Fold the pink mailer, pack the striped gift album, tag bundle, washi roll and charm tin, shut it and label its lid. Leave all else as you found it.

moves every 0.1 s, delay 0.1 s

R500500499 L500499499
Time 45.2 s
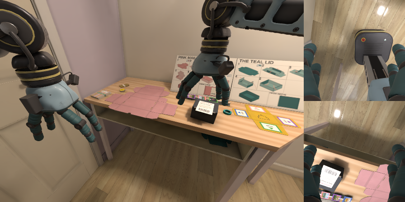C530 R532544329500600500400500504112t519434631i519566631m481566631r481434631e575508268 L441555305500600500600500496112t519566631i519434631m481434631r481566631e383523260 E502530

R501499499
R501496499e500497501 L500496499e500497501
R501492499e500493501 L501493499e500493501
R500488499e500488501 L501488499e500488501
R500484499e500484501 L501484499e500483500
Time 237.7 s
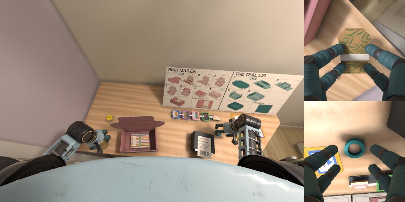C560 R607683298502600507402500521049t518467632i519532631m481532631r481468631e574616226 L426666280497600504415500447031t519524630i519477630m481478631r481524631e391598212 E500560

L574500508499548499500e520532541
L576500509499536499500
L575501509
L567509508
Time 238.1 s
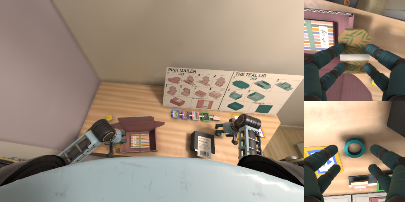C560 R607683298502600507402500521049t518467632i519532631m481532631r481468631e573616226 L448667282499600503400499490031t519524630i519477630m481478631r481524631e395606223 E500560

L556520507
L537538504
L521552502
L508549500
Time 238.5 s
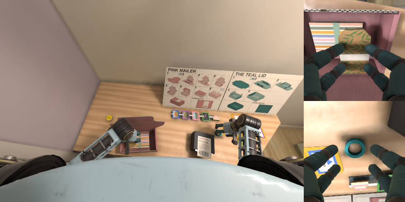C560 R607684298502600507402500521049t518467632i519532631m481532631r481468631e573616226 L465674284499600503400499495031t519524630i519477630m481478631r481524631e408615230 E500560

L502538499
L499523499
L499513499
hold
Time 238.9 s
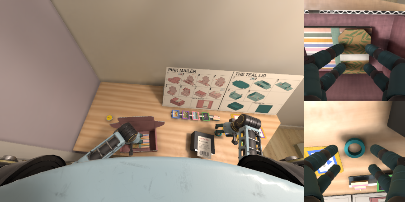C560 R607683298502600507402500521049t518467632i519532631m481532631r481468631e573616226 L466685284500600503400500495031t519524630i519477630m481478631r481524631e412616231 E500560

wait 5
L499500499
hold
hold
R499510499t500505500i500495500m500495500r500505500 L499501499t500493498i500512497m500517494r500483494
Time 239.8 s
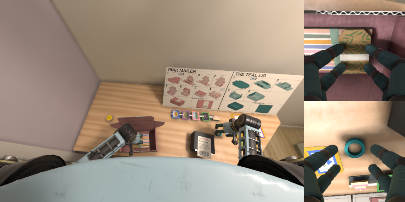C560 R607683298501600507402500521049t518467632i519532631m481532631r481468631e573616226 L466686284500600503400500495031t519524630i519477630m481478631r481524631e411616231 E500560

R499520499e495503505 Lt500503500i500501500m500504498r500496498
R499526499t500506500i500495500m500495500r500505500 Lt500513501i500487501m500487500r500511500
R500523499t500506500i500495500m500495500r500506500 Lt500517501i500482501m500481500r500517500
R500517498t500506500i500495500m500495500r500506500 Lm500481500r500518500
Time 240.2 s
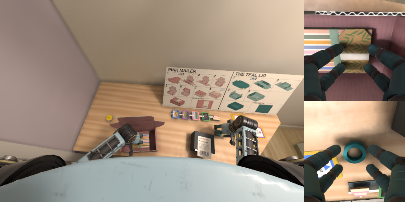C560 R607689298501600507402500521039t518473632i519528631m481528631r481472631e572617227 L466687284500600503400500495042t519530631i519472631m481474631r481527631e411616231 E500560

R500511499t500506500i500495500m500495500r500506500 L499495500m500489500r500511500
Rt500506500i500495500m500495500r500506500 L499475499r500504500
Rt500506500i500495500m500495500r500506500 L498454499
Rt500506500i500495500m500500499r500501500 L490444497
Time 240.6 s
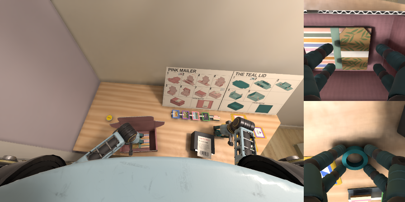C560 R607693297501600507402500521025t518480632i519522631m481523631r481478632e572617228 L466683284500600503400500495065t519540631i519460631m481459631r481541631e411616231 E500560

Rt500506500i500495500 L478447496500499500500e480490491
Rt500502499i500498499m500497499r500504499 L461461492500495500500
Rt500505497i500492497m500489498r500511497 L445476489500490500500
Rt500509496i500485495m500483496r500517495 L432489487501484501500
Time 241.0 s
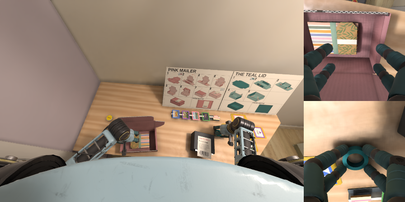C560 R607693298501600507402500521021t518483632i519520631m481523631r481479632e572617228 L459668283501600504400501493065t519541631i519459631m481459631r481541631e405614229 E500560

Rt500511495i500482493m500481494r500519493 L425495487501481501500
R499500499r500518493 L424498489501479501500e459456469
Rt500510496i500484494 L426498494501479501500e466458473
L431499507501478501500
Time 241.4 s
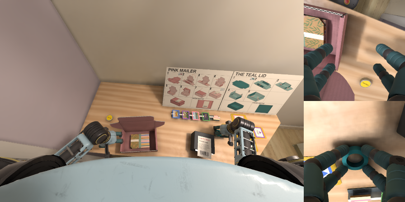C560 R607693298501600507402500521017t519485630i519518631m481521631r481481631e572617229 L437666280500600504404501473065t519541631i519459631m481459631r481541631e391602219 E500560

L437499523501478502500
L446499540500478502500
L455499553500478501500
L470499562501478501500
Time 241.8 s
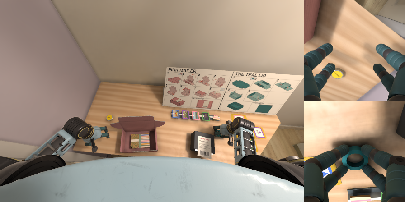C560 R607693298502600507402500521017t519485630i519518631m481521631r481481631e572617229 L418666287498600504413500451065t519541631i519459631m481459631r481541631e386595217 E500560

L483499568501478501500
L498500572501478501500
L509501573501478501500
L514510565501478501500
